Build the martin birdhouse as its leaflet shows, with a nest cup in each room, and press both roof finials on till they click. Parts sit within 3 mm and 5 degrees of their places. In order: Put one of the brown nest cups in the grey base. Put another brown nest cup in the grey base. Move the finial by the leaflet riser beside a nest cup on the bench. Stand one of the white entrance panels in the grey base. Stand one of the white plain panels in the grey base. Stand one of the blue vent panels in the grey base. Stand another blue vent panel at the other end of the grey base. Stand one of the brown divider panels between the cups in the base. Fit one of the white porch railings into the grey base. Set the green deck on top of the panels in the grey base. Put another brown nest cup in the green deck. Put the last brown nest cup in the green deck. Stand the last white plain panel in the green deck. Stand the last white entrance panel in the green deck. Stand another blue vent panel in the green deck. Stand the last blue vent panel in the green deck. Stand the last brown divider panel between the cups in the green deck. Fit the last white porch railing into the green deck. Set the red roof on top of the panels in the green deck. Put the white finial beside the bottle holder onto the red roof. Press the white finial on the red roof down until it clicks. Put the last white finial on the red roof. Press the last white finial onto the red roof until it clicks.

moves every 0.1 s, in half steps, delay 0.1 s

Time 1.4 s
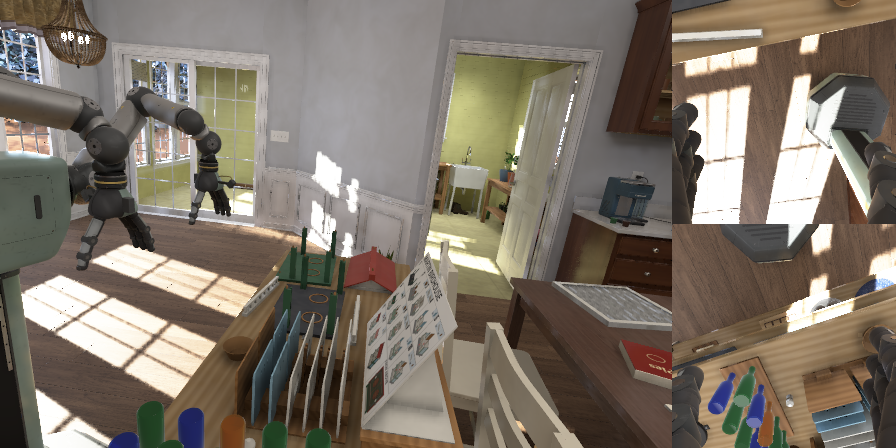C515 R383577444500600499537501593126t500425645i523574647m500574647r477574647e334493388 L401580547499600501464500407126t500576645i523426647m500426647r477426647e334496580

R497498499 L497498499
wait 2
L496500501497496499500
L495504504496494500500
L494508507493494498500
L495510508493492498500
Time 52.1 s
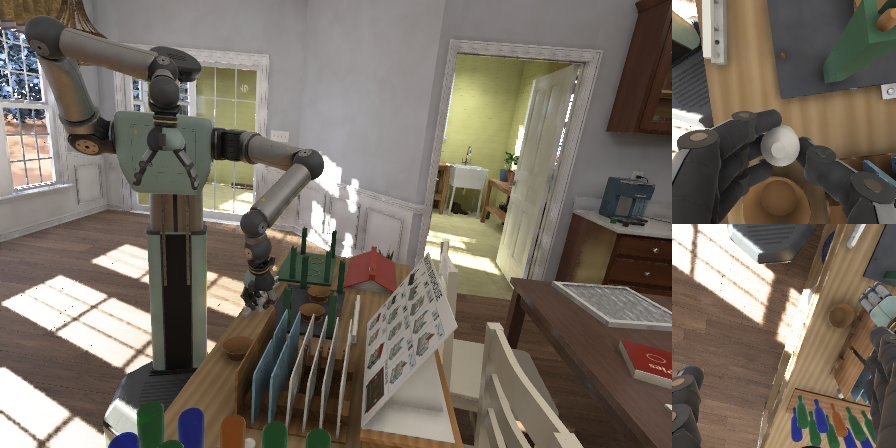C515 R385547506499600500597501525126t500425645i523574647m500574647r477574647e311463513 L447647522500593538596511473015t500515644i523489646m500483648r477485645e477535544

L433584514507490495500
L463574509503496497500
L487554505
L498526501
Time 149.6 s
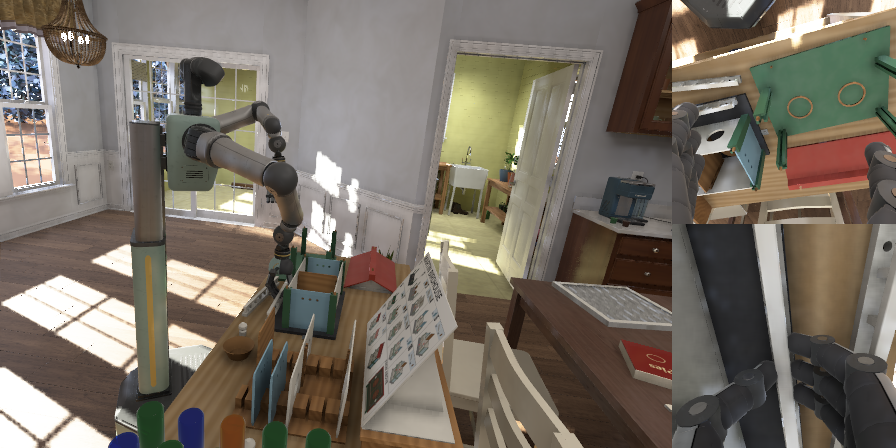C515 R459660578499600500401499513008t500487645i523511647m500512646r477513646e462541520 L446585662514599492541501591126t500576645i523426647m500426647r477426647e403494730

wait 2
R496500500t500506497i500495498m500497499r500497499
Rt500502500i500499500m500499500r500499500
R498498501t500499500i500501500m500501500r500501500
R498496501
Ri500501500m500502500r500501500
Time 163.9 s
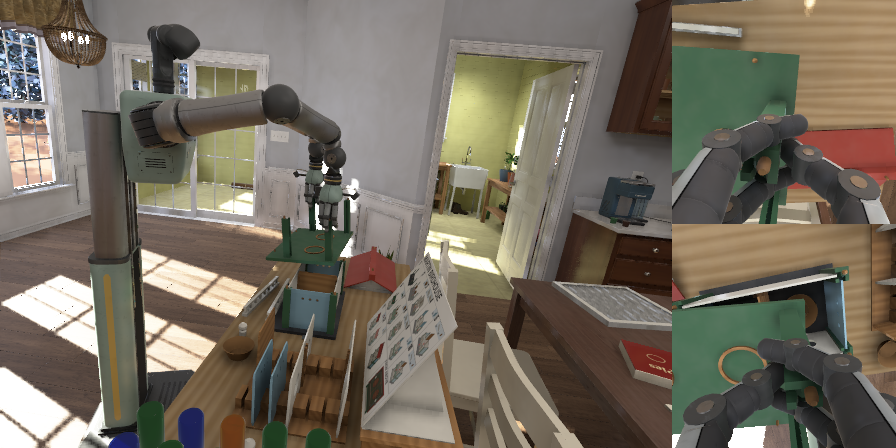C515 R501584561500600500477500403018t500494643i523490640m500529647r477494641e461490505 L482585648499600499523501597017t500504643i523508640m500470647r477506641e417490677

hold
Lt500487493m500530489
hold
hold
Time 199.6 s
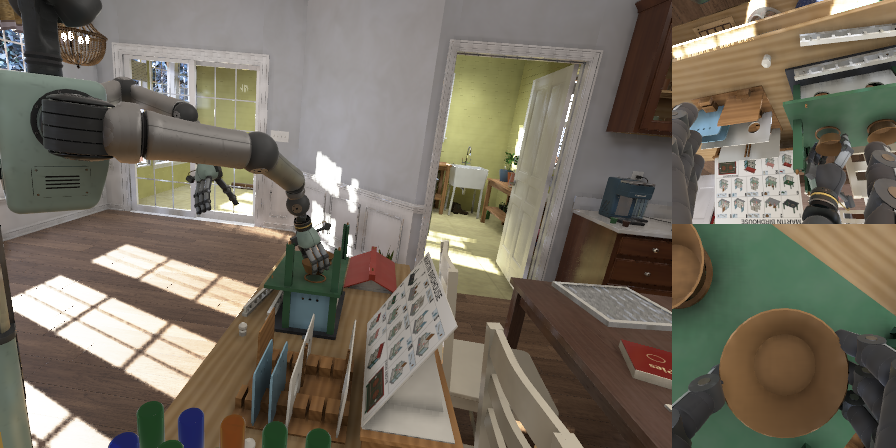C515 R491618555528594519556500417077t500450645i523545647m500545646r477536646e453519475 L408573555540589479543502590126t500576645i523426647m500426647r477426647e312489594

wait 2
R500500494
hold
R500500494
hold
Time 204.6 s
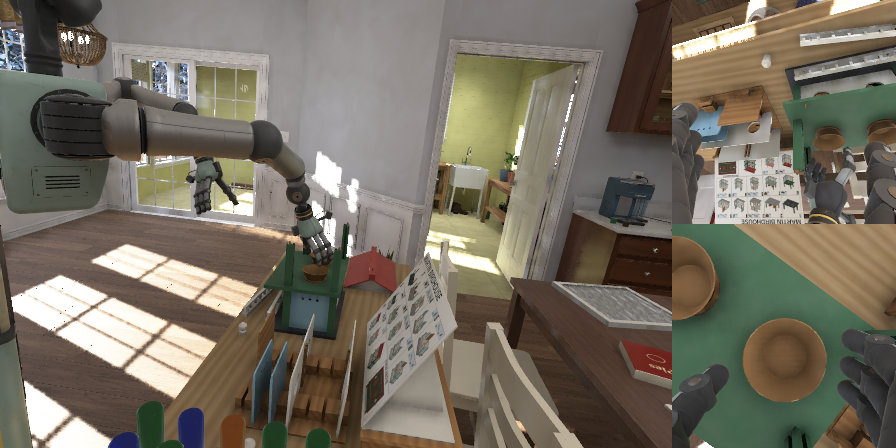C515 R492603553531593518556498417082t500448645i523549647m500548647r477548646e456509472 L408573555540589479543502590126t500576645i523426647m500426647r477426647e312489594

R501408491501506502500t500505500i500488500m500488500r500488500
R503414480502514506500t500506500i500488500m500488500r500488500
R512434446506528511500t500508500i500488500m500488500r500488500
R524458408508540516500t500509500i500488500m500488500r500488500
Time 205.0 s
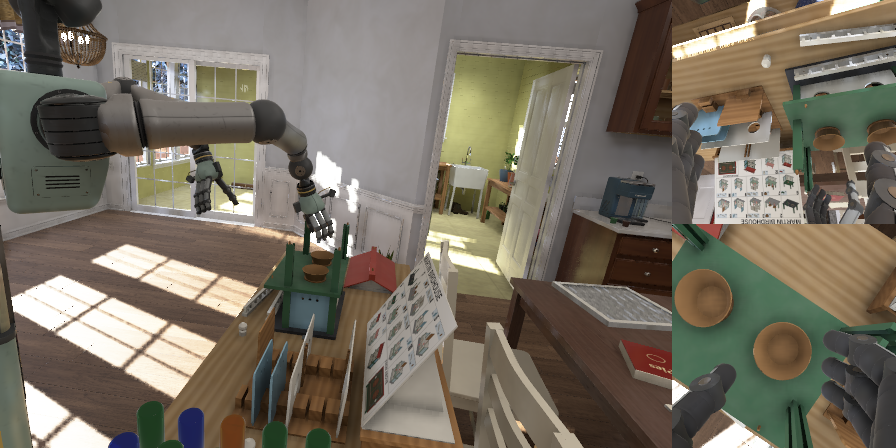C515 R493585548529594517547502412063t500454645i523536647m500534647r477534647e460500465 L407573555540589479543502590126t500576645i523426647m500426647r477426647e312489594

R532482384509552520500t500510500i500488500m500488500r500488500
R532500379509558520500t500510500i500488500m500488500r500488500
R532512379509564520500t500511500i500488500m500489500r500489500
R530518385508566523500t500512500i500494500m500495500r500495500
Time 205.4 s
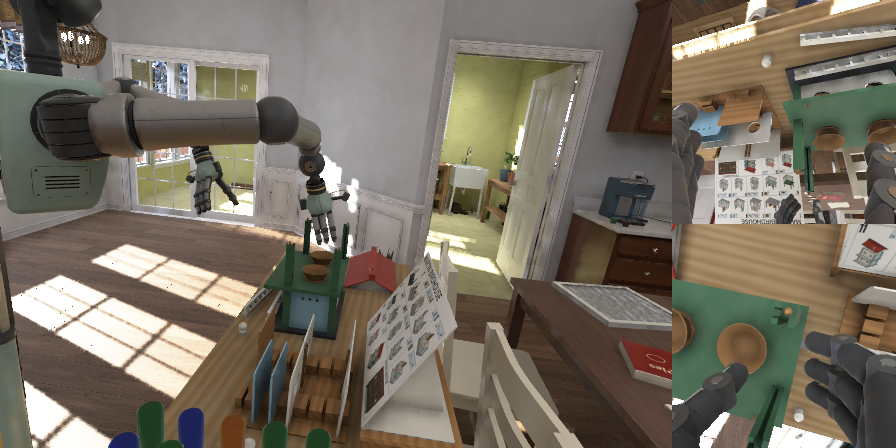C515 R500584523522597514505513401038t500465645i523522647m500521647r477521647e468501443 L408573555540589479543502590126t500576645i523426647m500426647r477426647e312489594

R529522387508568521500t500512500i500494500m500495500r500495500e516510426
R528524392505570519500t500512500e508494435
R525528395505572519500t500506500i500499500m500499500r500499500e505498438
R525532395503570520500t500503499i500497499m500497499r500497499e504514441
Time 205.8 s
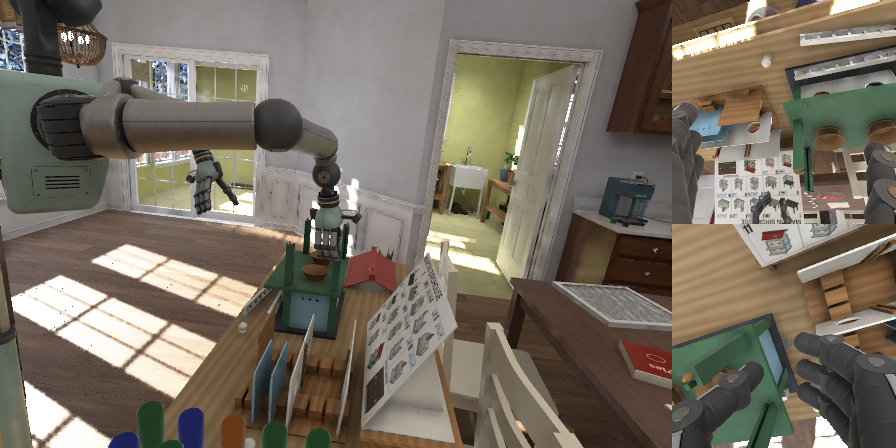C515 R506590500513599510452515413022t500477645i523517647m500517647r477517647e471502426 L408573555540589479543502590126t500576645i523426647m500426647r477426647e312489594

R527536392501570519500t500501500i500499500m500499500r500499500e502522448
R526538397500570517500t500504500
R527544394497572516500
R525548393495570517500t500502500
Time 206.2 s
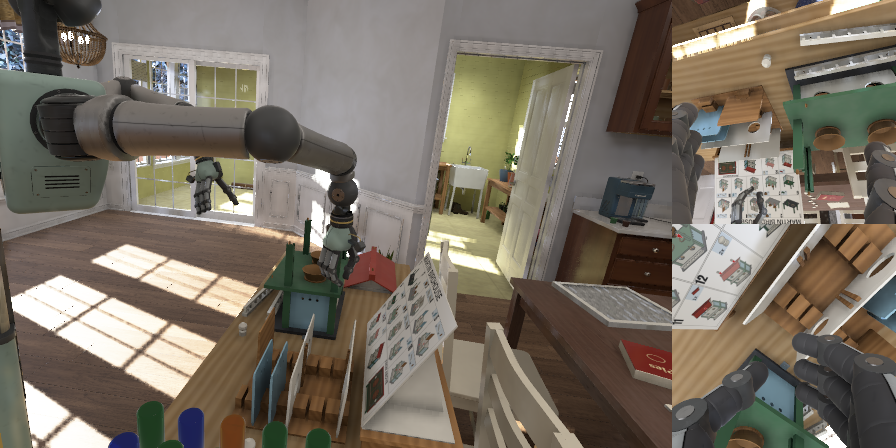C515 R512599477503600506413506450018t500480645i523516647m500516647r477516647e471507414 L408573555540589480543502590126t500576645i523426647m500426647r477426647e312489594

R525554395495566515500t500504499i500498499m500498499r500498499
R524562402493560511500t500502500i500501500m500501500r500501500
R521572411493554509500i500501500m500501500r500501500
R515576431494546507500i500501500
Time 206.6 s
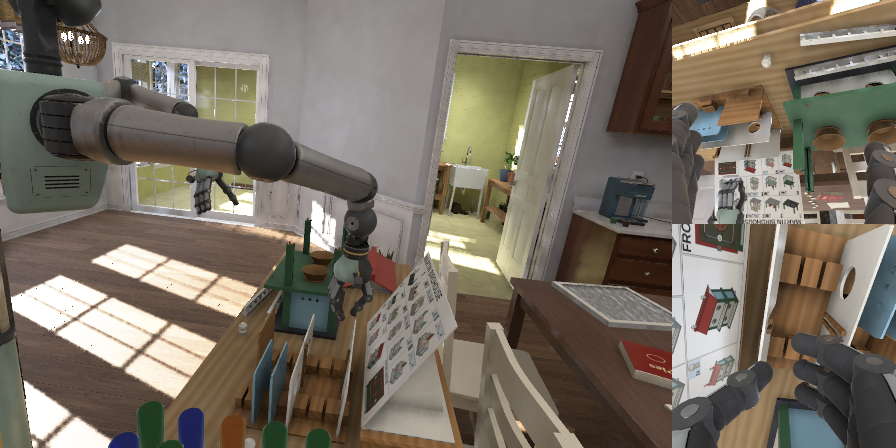C515 R517613455495600502400495495016t500482644i523516647m500516646r477516646e470515408 L408573555540589480543502590126t500576645i523426647m500426647r477426647e312489594

R506564459497530503500
R501546485498514501500
R497524497
hold
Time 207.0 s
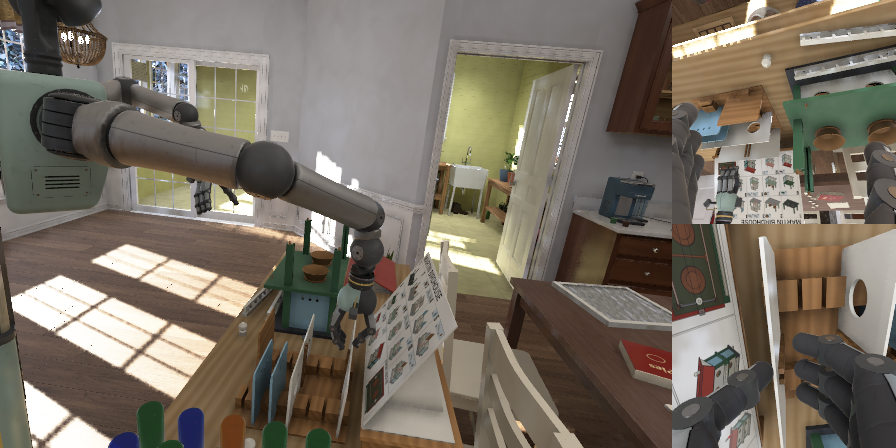C515 R519624450493600501401492510016t500482645i523516646m500516646r477516646e470521410 L408573555540589480543502590126t500576645i523426647m500426647r477426647e312489594

R496496501
hold
hold
hold
R497496503
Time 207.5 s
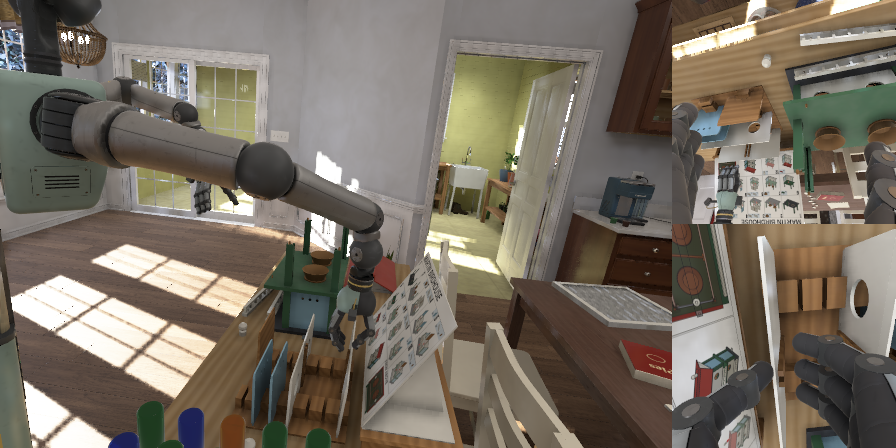C515 R519624450493600501401493510016t500482645i523516646m500516646r477516646e470521410 L408573555540589480543502590126t500576645i523426647m500426647r477426647e312489594

R495496504
R495496504
hold
hold
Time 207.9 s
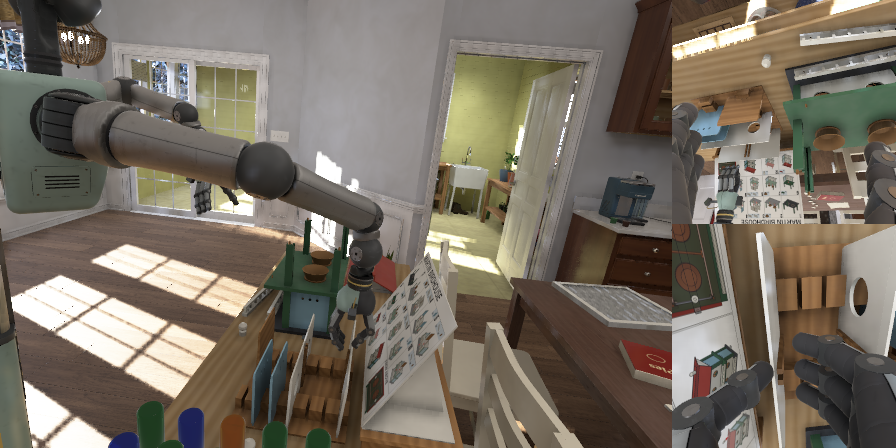C515 R518624451493600501401493509016t500482645i523516646m500516646r477516646e470520410 L408573555540589480543502590126t500576645i523426647m500426647r477426647e312489594

hold
R503516497501500502500
R511534496
R511544496
R506544498502500499500
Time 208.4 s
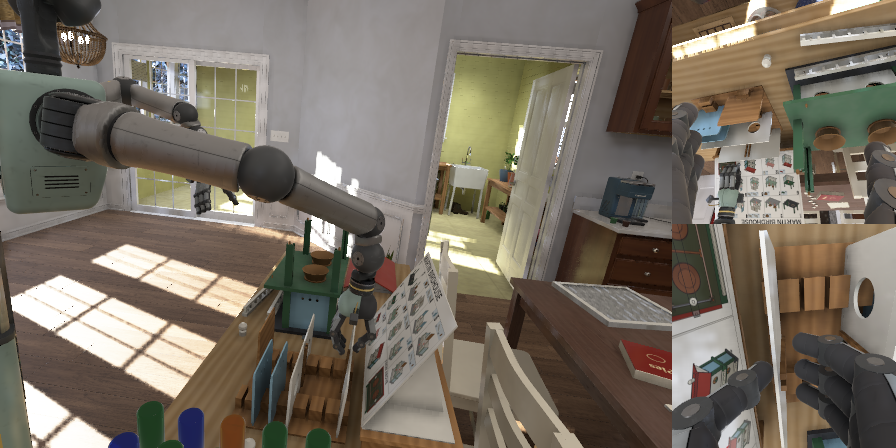C515 R520629450492600501401492510016t500482645i523516646m500516646r477516646e470524415 L408573555540589480543502590126t500576645i523426647m500426647r477426647e312489594

R499540496
R497530497
R496514500
hold
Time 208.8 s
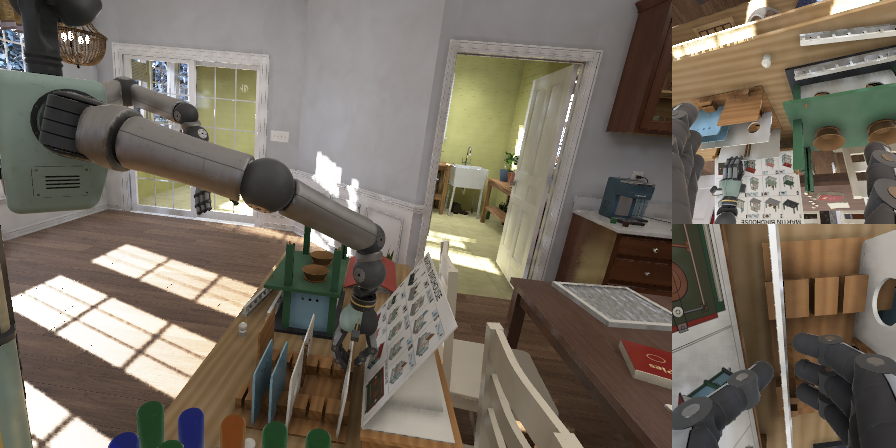C515 R521637450492600502401492509016t500482645i523516646m500516646r477516646e469529418 L408573555540589480543502590126t500576645i523426647m500426647r477426647e312489594

hold
Rt500501500i500499500m500499500r500499500
Rt500504500i500495500m500495500r500496500
hold
Rt500504500i500495500m500495500r500496500
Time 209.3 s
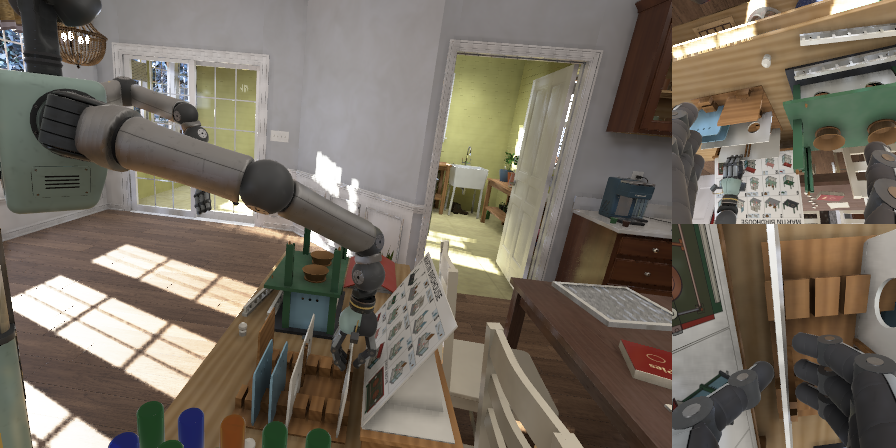C515 R521637450492600502401492510012t500484645i523514647m500514647r477514646e469529418 L408573555540589480543502590126t500576645i523426647m500426647r477426647e312489594

Rt500504500i500495500m500495500r500495500
Rt500504500i500495500m500495500
Rt500504500i500495500m500495500r500495500
Rt500499500i500500499m500499500r500495500
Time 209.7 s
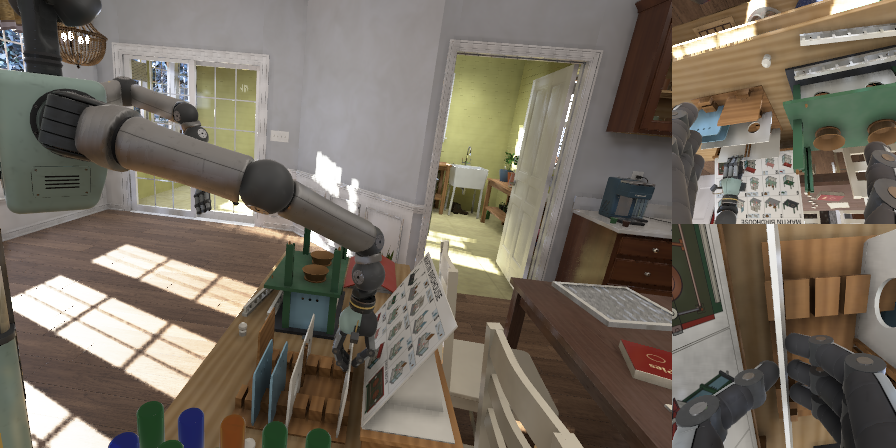C515 R521637450492600502401492510004t500488645i523509647m500509647r477509647e469529418 L408573555540589480543502590126t500576645i523426647m500426647r477426647e312489594

Rt500499500r500495500
Rt500510496i500494498m500494498r500496498
Rt500520490i500488496m500489495r500492495
Rt500527485i500484494m500485493r500488493
Rr500487493
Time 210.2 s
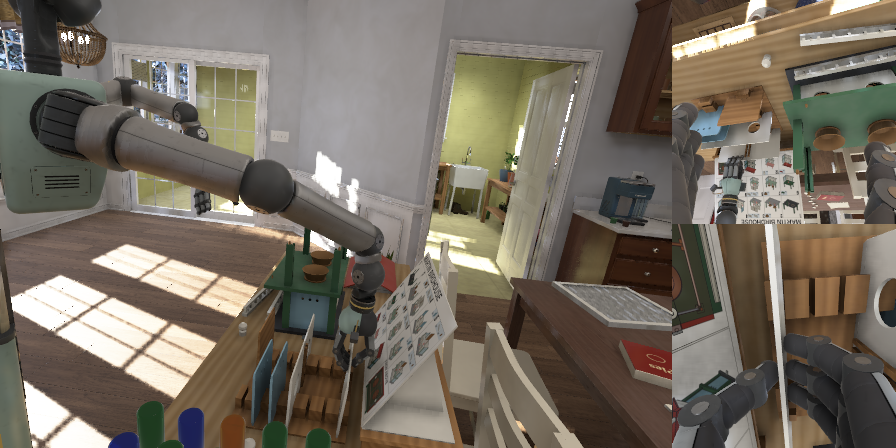C515 R521637450492600502401492510000t500489644i523507646m500507647r477507646e469529418 L408573555540589480543502590126t500576645i523426647m500426647r477426647e312489594

hold
Ri500485493
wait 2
R498466501
R498434501
R497412499e506446475
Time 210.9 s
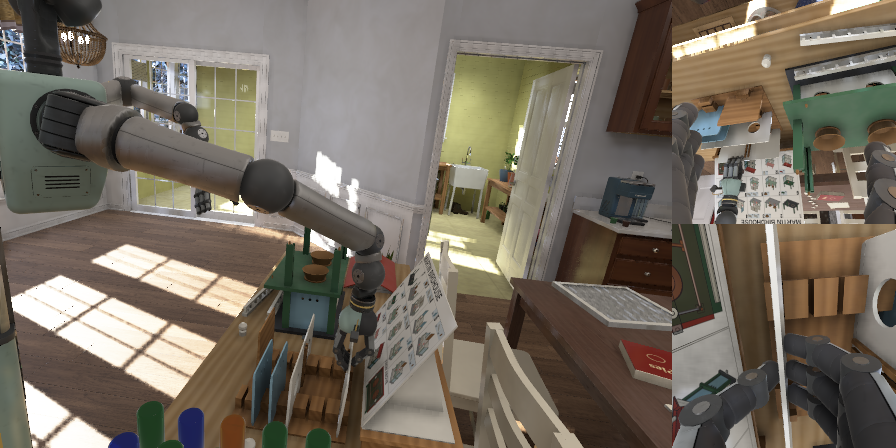C515 R521633450492600502401492510000t500490644i523507646m500507647r477507646e470525415 L408573555540589480543502590126t500576645i523426647m500426647r477426647e312489594

R496402500
R496396501
R498402501
R498420501e499456498
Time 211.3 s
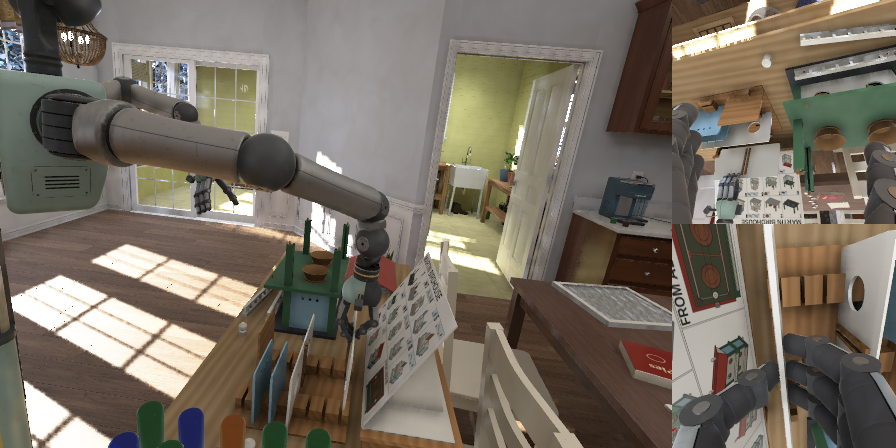C515 R521612450492600502401492509000t500490644i523507646m500507647r477507646e470513408 L408573555540589480543502590126t500576645i523426647m500426647r477426647e312489594

R498440501e501462504
R496468501e501478508
R496488500
hold
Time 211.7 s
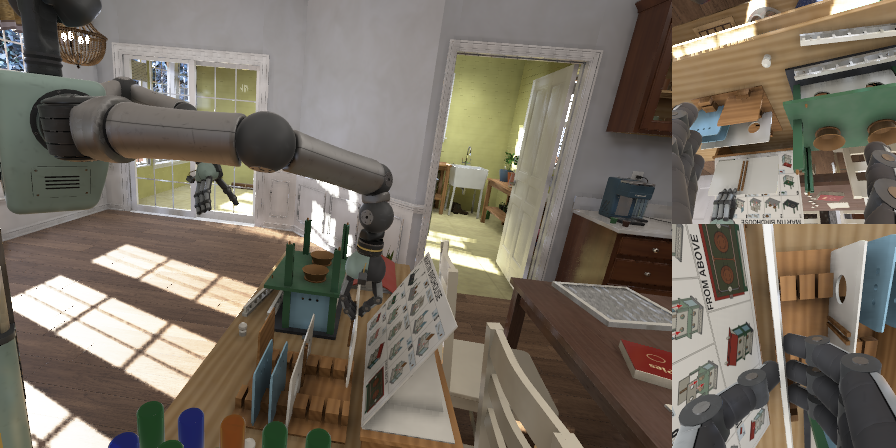C515 R521602450492600502401492509000t500490644i523507646m500507647r477507646e470508408 L408573555540589480543502590126t500576645i523426647m500426647r477426647e312489594

hold
hold
hold
R496486501e502492510 L496488500e504490500
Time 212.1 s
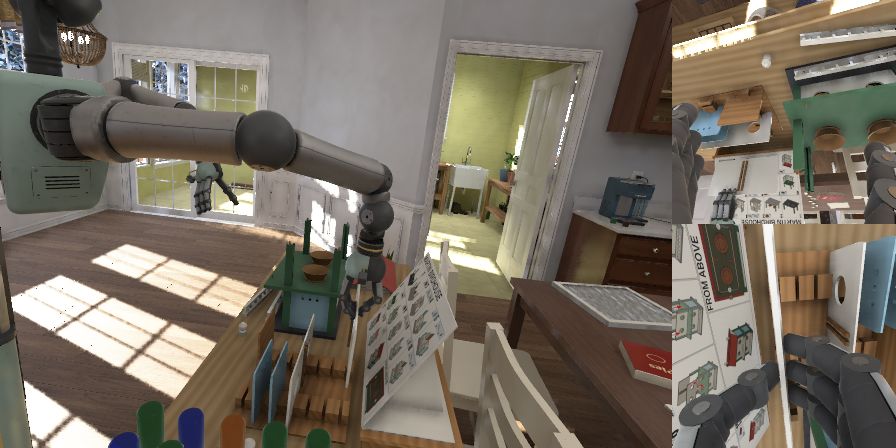C515 R521602450492600502401492510000t500490644i523507646m500507647r477507646e470508408 L408573555540589480543502590126t500576645i523426647m500426647r477426647e312489594

R496470501e502474510 L496472500e504474500
R496456500e501458508 L496458500e504460500
R496448500e501454508 L496450500e504454499
R496446500e501456508 L496448501e504454499
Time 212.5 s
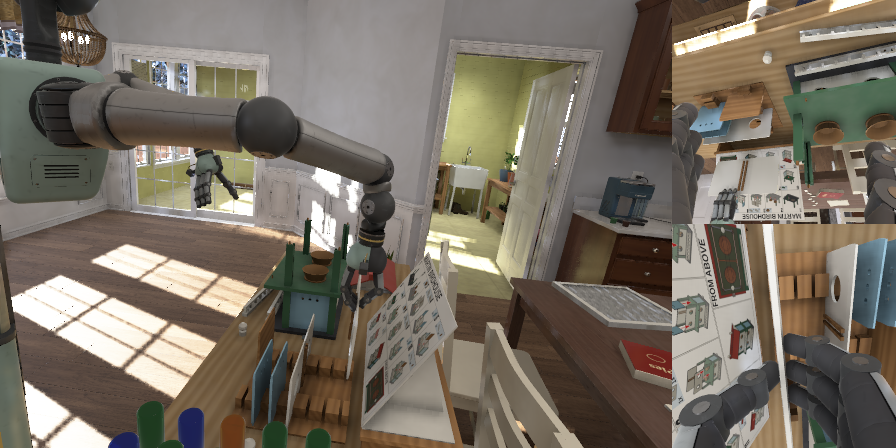C515 R521594450492600502401492509000t500490644i523507646m500507647r477507646e470500408 L408564555540589480543502590126t500576645i523426647m500426647r477426647e312481594

R496454500t500524487i500484492r500487494e502460510 L496456501e504458500
R497468499e502468510 L498470501e504468500
R497486499 L497488499
hold
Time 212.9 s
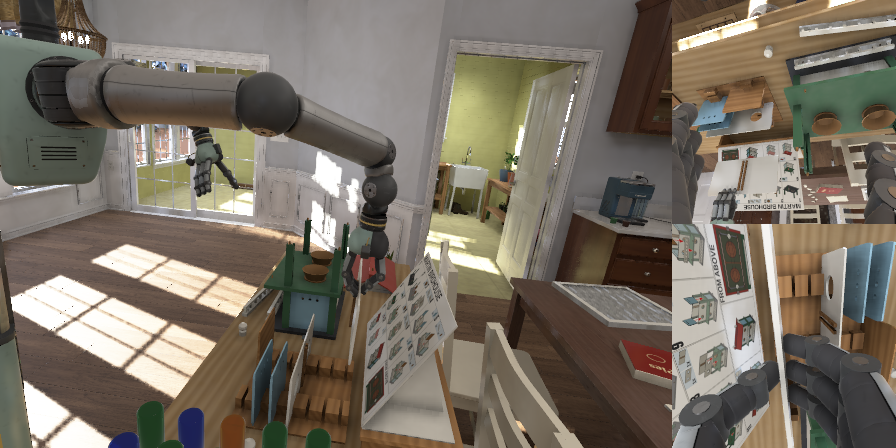C515 R521588450492600502401492509000t500490644i523507646m500507647r477508646e470493408 L408558555540590480543502590126t500576645i523426647m500426647r477426647e312474594

hold
hold
hold
hold
B502504497
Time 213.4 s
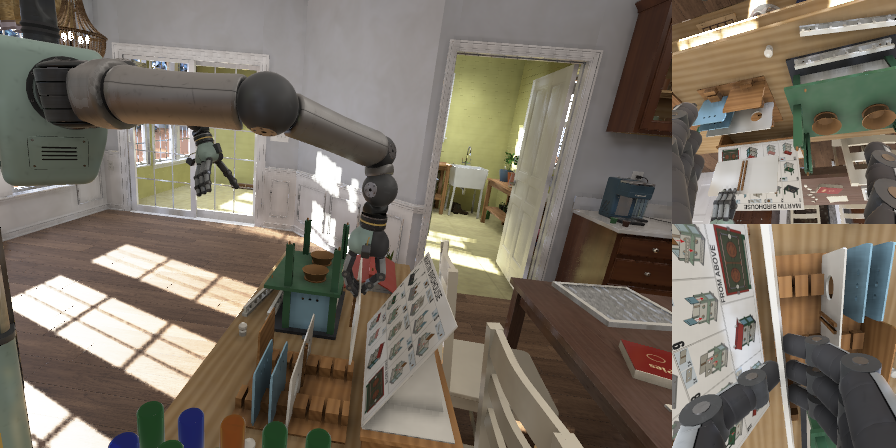C515 R521588450492600502401492509000t500490644i523507646m500507647r477508646e470493408 L408558555540589480543502590126t500576645i523426647m500426647r477426647e312474594

R496496501 B506510492
B510517486
B514524481
B518530476
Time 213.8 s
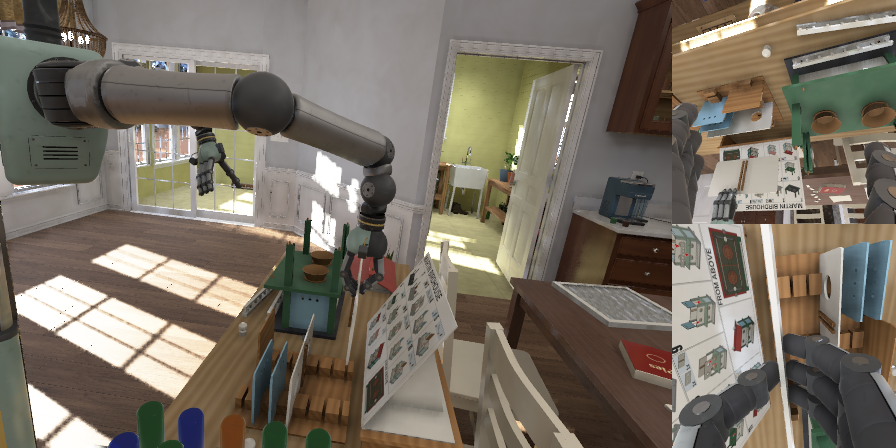C515 R519588450492600503401492513000t500490644i523507646m500507647r477508646e466493411 L410558559539590478546501589126t500576645i523426647m500426647r477426647e315474602

B522536471
B525541466
B528545462
B531548459
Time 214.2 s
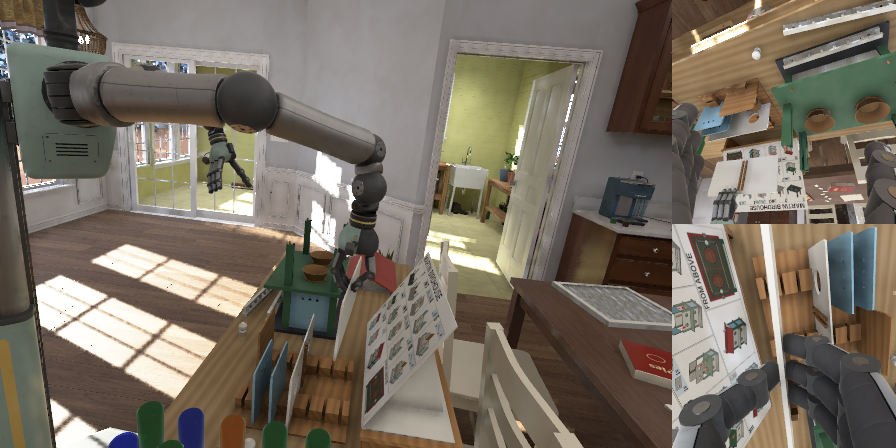C515 R514587452492600503403492523000t500490644i523507646m500507647r477508646e458493417 L416558571537589474555502584126t500576645i523426647m500426647r477426647e326474623

B534553456
B535556453
B536557452
B538560450
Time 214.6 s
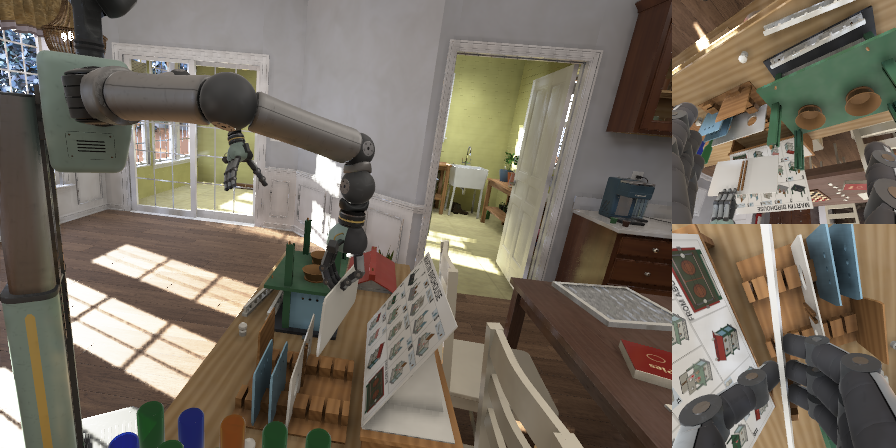C515 R508588454493600504407492536000t500490644i523507646m500507647r477508646e447493428 L428558586533589469566502575126t500576645i523426647m500426647r477426647e346474650

B539561449
B539560449
L499500503 B538558451
B537558452
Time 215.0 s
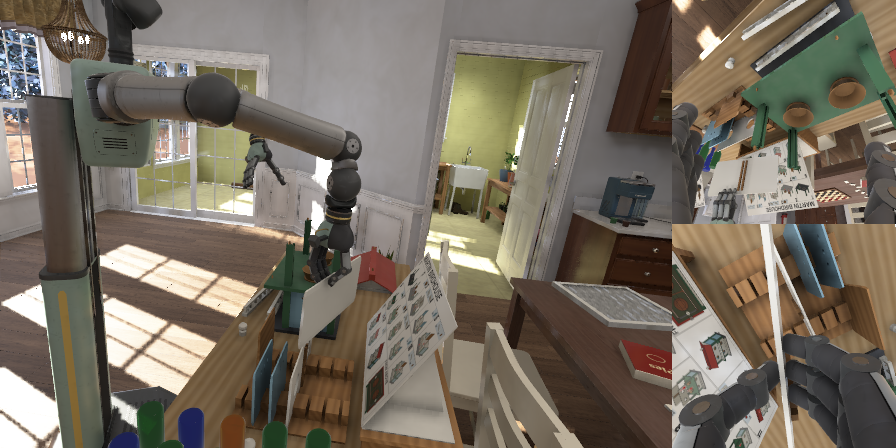C515 R501587458494600505414492550000t500490644i523507646m500507647r477508646e437493441 L442558601528589465577502564126t500576645i523426647m500426647r477426647e371474676

B535556454
B533553456
B531550458
B528545463
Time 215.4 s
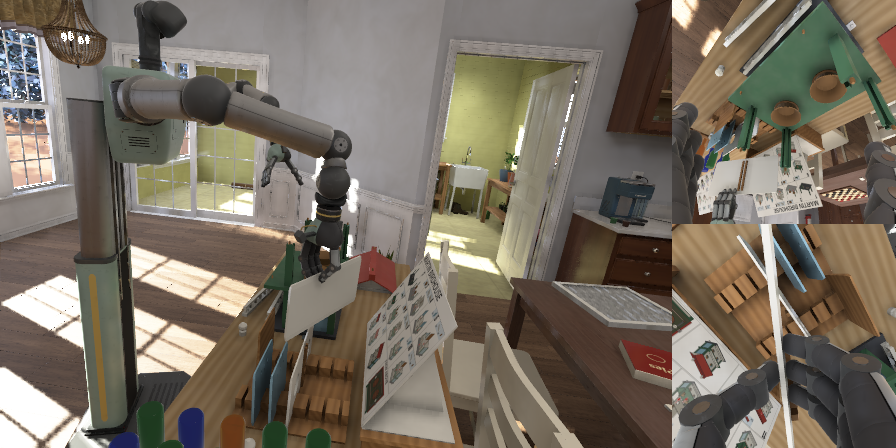C515 R496587462494600506421492561000t500490644i523507646m500507647r477508646e430493454 L457558612522589461585502553126t500576645i523426647m500426647r477426647e396474696

B525541466
B521534471
B518530475
B514523481
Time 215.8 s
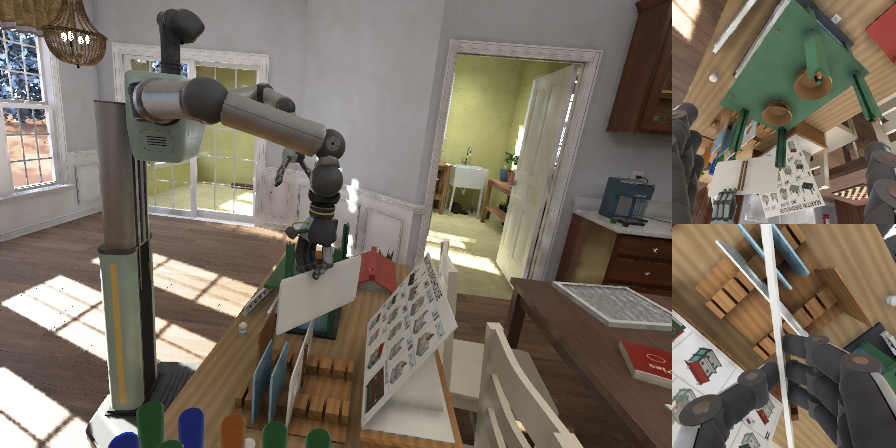C515 R493587466495600506427492568000t500490644i523507646m500507647r477508646e426493463 L467558618519589459589502545126t500576645i523426647m500426647r477426647e415474707

B510516486
B506510491
hold
hold
